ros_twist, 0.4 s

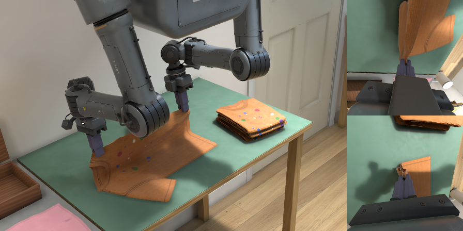R 252 -205 114, -20 -1 -98, -98 -4 21, 5. L 237 179 115, -20 -1 -98, -98 -4 20, 5. Base. Camera -930 877 973, 66 -58 -49, -68 -73 -5

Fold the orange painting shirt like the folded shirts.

right_twist: {linear: {x: 0.065, y: 0.002, z: -0.061}, angular: {x: 0.00, y: 0.23, z: 0.00}}
right_gripper: {position: 0.007}
left_twist: {linear: {x: 0.065, y: 0.003, z: -0.062}, angular: {x: 0.00, y: 0.23, z: 0.00}}
left_gripper: {position: 0.007}
cmd_vel: {linear: {x: 0.000, y: 0.000}, angular: {z: 0.000}}
